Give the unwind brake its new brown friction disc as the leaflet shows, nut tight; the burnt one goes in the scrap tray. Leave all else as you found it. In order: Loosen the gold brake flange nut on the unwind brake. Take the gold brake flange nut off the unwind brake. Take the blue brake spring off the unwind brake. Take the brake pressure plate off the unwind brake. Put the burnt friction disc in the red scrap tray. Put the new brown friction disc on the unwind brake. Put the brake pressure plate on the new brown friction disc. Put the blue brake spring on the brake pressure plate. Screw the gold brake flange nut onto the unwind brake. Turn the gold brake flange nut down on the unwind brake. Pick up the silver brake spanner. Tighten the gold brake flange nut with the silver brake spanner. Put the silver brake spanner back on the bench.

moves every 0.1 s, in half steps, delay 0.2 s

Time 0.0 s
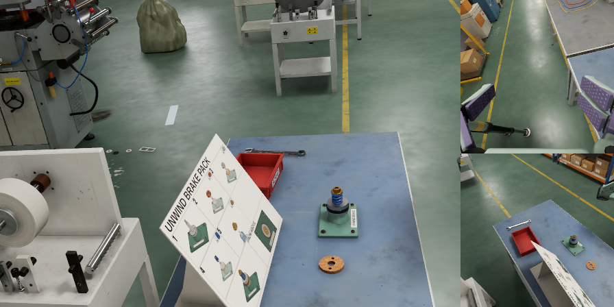C526 R614640467491557418407525527120e662668565

hold
B501499500
B504495500
B509490500
B514484500
B519479500
B523474500
B526470500
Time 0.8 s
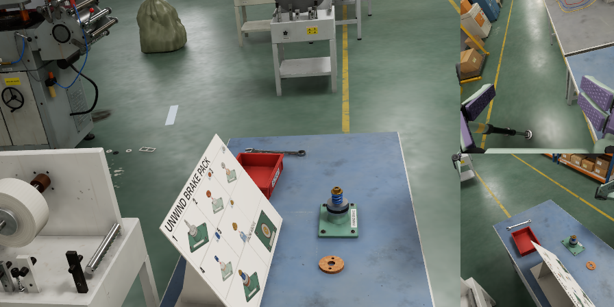C526 R611640472491557418407524527120e659668572

B529466500
B532462500
B534460499
B537458499
B538457500
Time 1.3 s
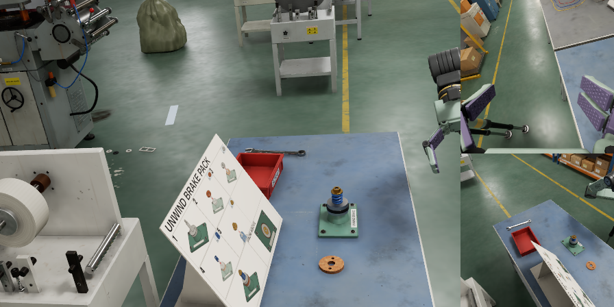C526 R601640493491557418407524527120e649668594

B539456500
B539455500
B539455500
B538456500
B537458500
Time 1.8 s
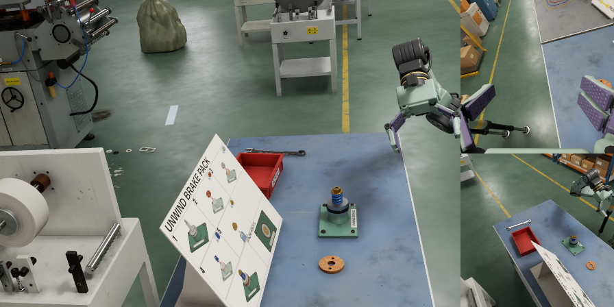C526 R587640524491557418407525527120e636668621

B534461500
B531464500
B528467499
B525472499
B521476500
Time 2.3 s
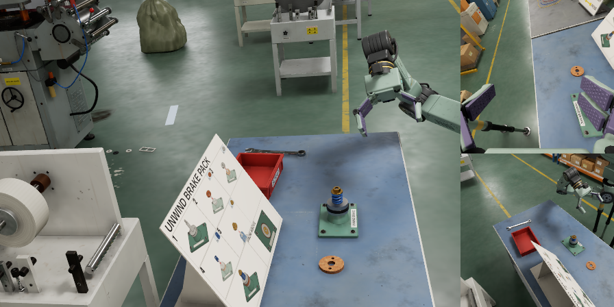C526 R576640548491557418407525527120e624668646

B517480500
B513485500
B508491500
B504496500
hold
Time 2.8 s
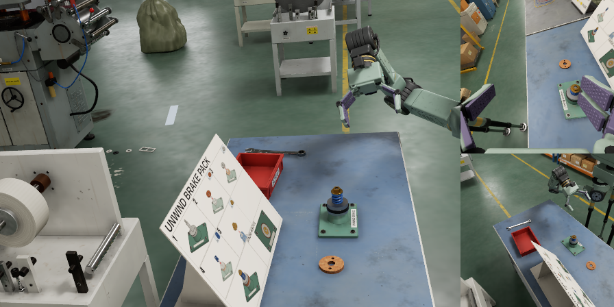C526 R570639559491557418407525527120e619668657

hold
hold
hold
R487514494508516484470
R473528487516536468500
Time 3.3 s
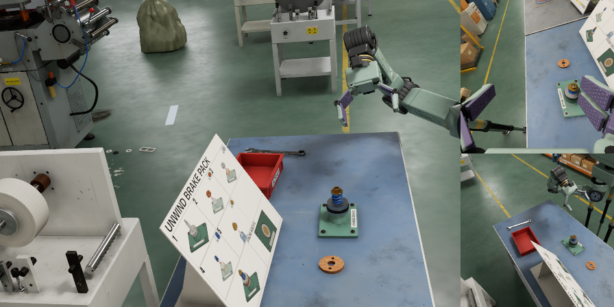C526 R570640559491557418407525528120e619668657

R468536483523552458500
R470534483523560456500
R469532485523566458500
R468532487521570461500
R472530489517572468500
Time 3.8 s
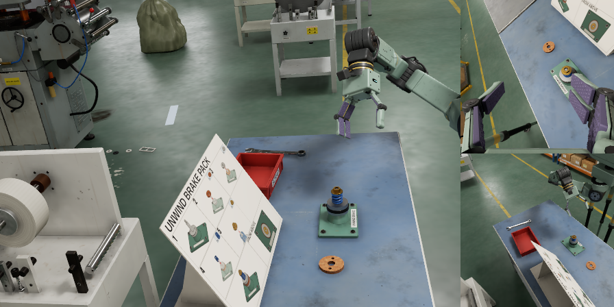C526 R563648555481575437442543569090e623644657

R472530489517576470500e499406464
R472530489514576476500e465448466
R471530486511578481500e440474467
R469532485511582487500e429484464
R469530485508580493500e422492458
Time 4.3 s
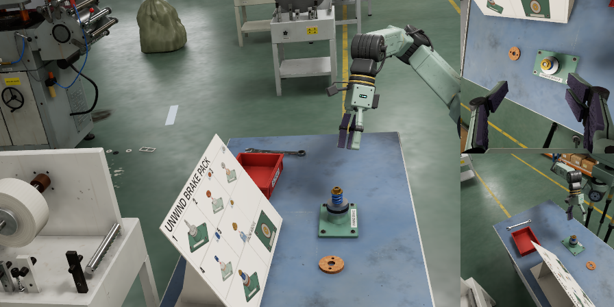C526 R555656552469589466510539592090e619624648

R469530485505570498500e424500459
R471528486504556500500e434500462
R483518490502534501500e461498475
Re486500491
hold
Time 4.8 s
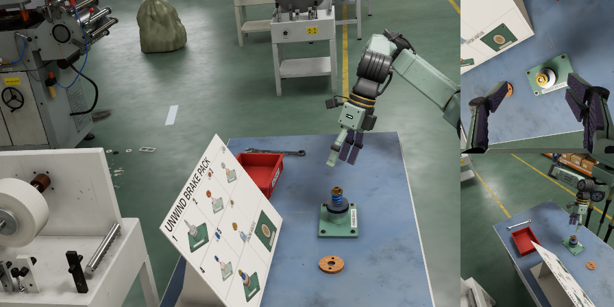C526 R548663549460591490558533575090e603623639

hold
R497508496498510490460e478512491
R493518492496520480460e454526480
R491522491496526476460e445534476
R492520494496528476460e450532474
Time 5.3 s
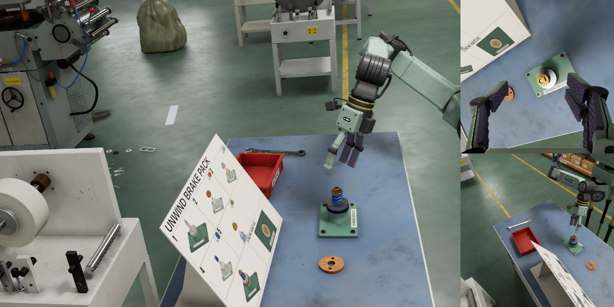C526 R548664548465593492565531569083e598626637

R495516496499528475462e461518475
R496516494499528475500
R496518494501528476500
R497518496501528479500
R497522496502528477500
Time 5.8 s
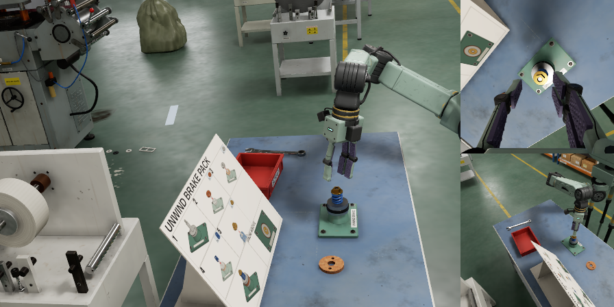C526 R546669546486599497586514549040e588629630

R498524499503526479500
R500530500502516486500
R500530500
R501520498500502500500
hold
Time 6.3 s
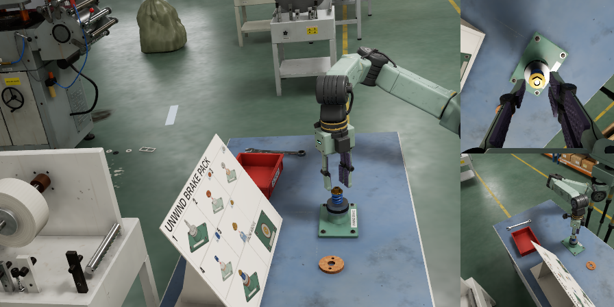C526 R546677546500600500594500534037e585630626

R500500500500500500500
hold
R500500500500500500489
hold
hold
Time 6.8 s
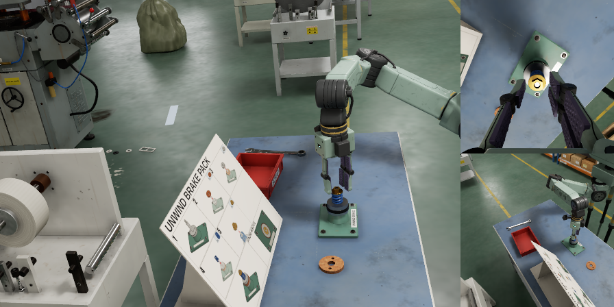C526 R546677546500600500594500533037e585630626

R499500502500500500467
hold
hold
hold
hold
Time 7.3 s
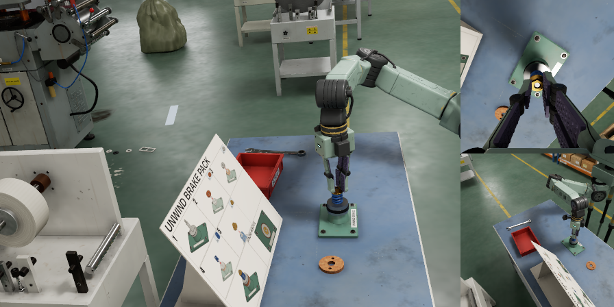C526 R546677546500600500594500533017e585630626

hold
R500500500500498500500
R500500500500486500500
R502500501500468500500
R502500501500444500500
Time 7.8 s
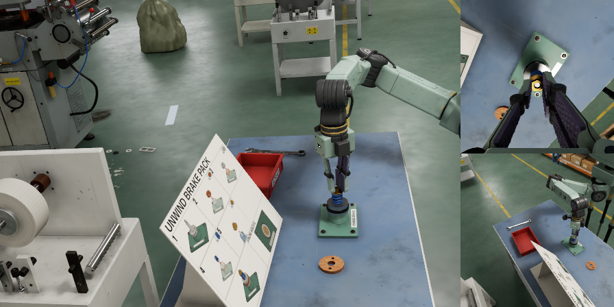C526 R546677546500600500593500536017e585631626

R502500501500426500500e485532499
R502500501500410500500
R502500501500398500500e497508501
R502500501500394500500
R504500502500392500500e505492503
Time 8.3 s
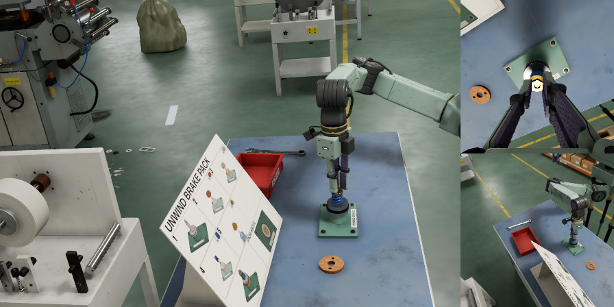C526 R546677546500600500551500586016e582636626

R503500504501392498500
R503500504501390498500e502496501
R503500504501392498500e502498501
R503500504500392500500e500502500
R503500504500392500500e502498501
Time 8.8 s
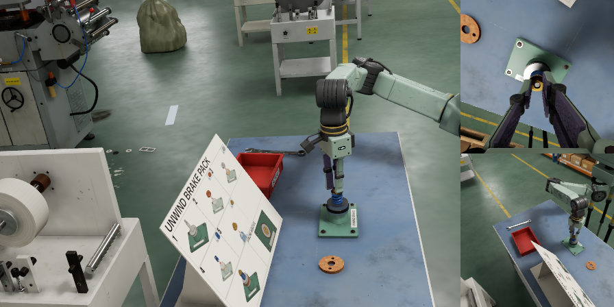C526 R546677546500600500448500586016e582636626

R502500505502392501500
R500500504502392501500e504494502
R500500504503394499500
R500500504503392499500e503492499
R500500504503394499500e502496501
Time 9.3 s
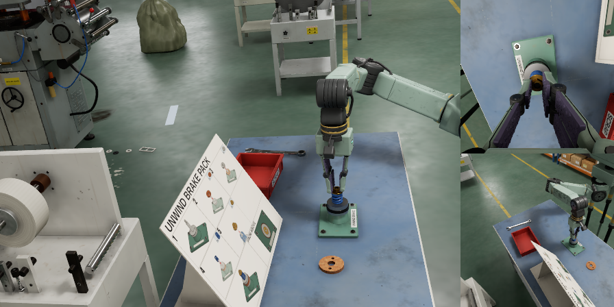C526 R546677546500600499401500515016e582637626

R500500504500392500500e500500500
R498500504500392500500e502498501
R498500504502392501500
R498500504502394501500e503494499
R498500504502392501500e502496501
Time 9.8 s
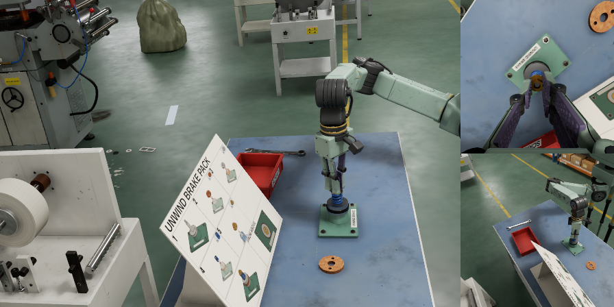C526 R546677546500600499431500428016e582637626

R498500504502390501500e503492499
R498500504500390500500e500498500
R497500501500392500500e498502499
R497500501502392501500e501494498
R497500501502396501500
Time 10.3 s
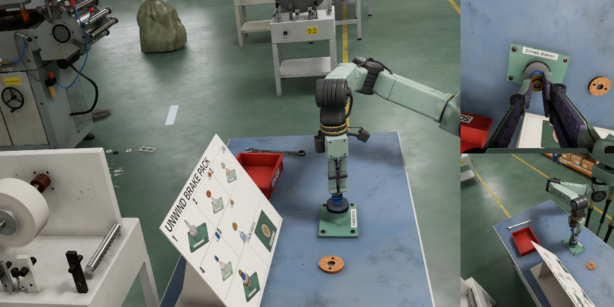C526 R546677546500600500531500405016e582636626

R499500502500402500500
R499500502500414500500
R499500502500448500500
hold
hold
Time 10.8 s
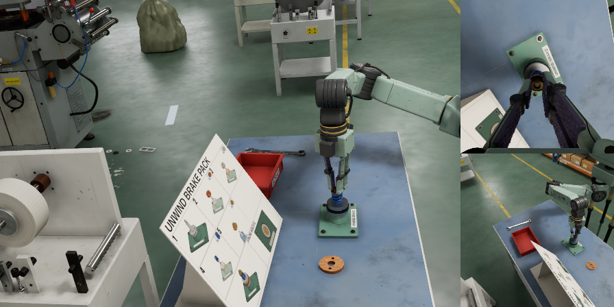C526 R546677546500600500584500445016e580641626

R499500502500500500500
hold
R499500502500500500510
hold
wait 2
R499500497499506502500
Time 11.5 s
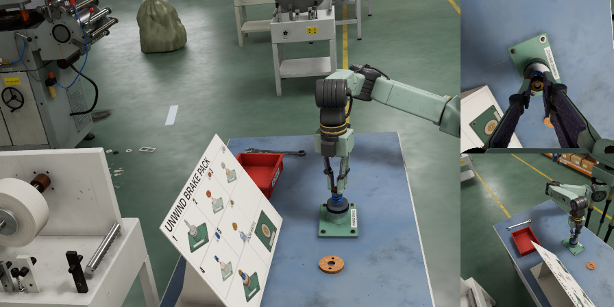C526 R546677546500600500585500447024e580641626

R498500499499536502500
R500500500500570500500e513470502
R502500501501596498500
R500500500500608500500
R499498502500614500500
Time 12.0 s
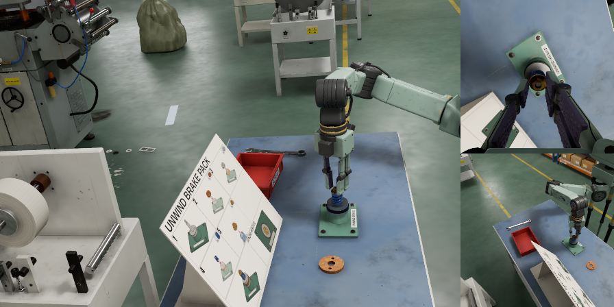C526 R545677546500600500562500422027e582636626

R499500502500616500500
R499500502500618500500
R500500500500618500500e510482503
R502498501500618500500e500504504
R502500501500618500500e500504504
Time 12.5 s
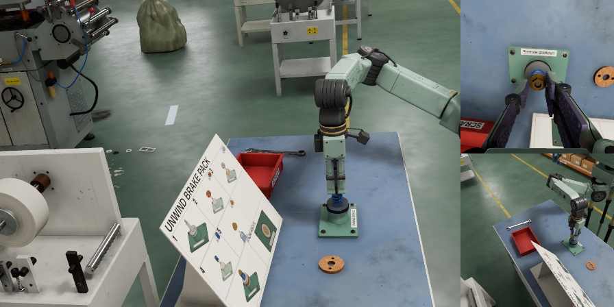C526 R545677546500600500466500406027e586627626

R502502501500614500500e501502503
R502500501500616500500e504496502
R500500500500616500500e502500501
R500500500500616500500e502498501
R500500500500616500500e498508504
